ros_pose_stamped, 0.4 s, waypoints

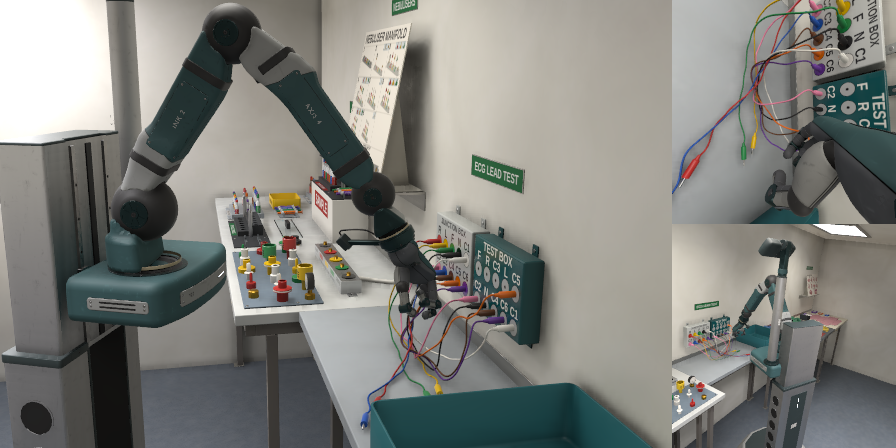R 548 51 149, 19 -49 -85, 55 77 -33, 12, tips 18 28 106, 17 66 108, 7 44 74. Base. Camera 652 -1091 575, -21 95 -22, 98 22 0
pose: {position: {x: 0.5481, y: 0.0508, z: 0.1485}, orientation: {x: 0.255, y: 0.927, z: -0.221, w: 0.163}}
gripper: {position: 0.0117}
thumb: {thumb_x: 0.0175, thumb_y: 0.0283, thumb_z: 0.1062}
index: {index_x: 0.0174, index_y: 0.0660, index_z: 0.1080}
middle: {middle_x: 0.0065, middle_y: 0.0441, middle_z: 0.0737}
base: {forward: 0.0000, left: 0.0000, turn_left: 0.000}

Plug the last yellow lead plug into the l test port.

pose: {position: {x: 0.5337, y: 0.0431, z: 0.0924}, orientation: {x: 0.445, y: 0.875, z: -0.127, w: 0.144}}
gripper: {position: 0.0119}
thumb: {thumb_x: 0.0177, thumb_y: 0.0279, thumb_z: 0.1070}
index: {index_x: 0.0172, index_y: 0.0656, index_z: 0.1081}
middle: {middle_x: 0.0065, middle_y: 0.0443, middle_z: 0.0739}
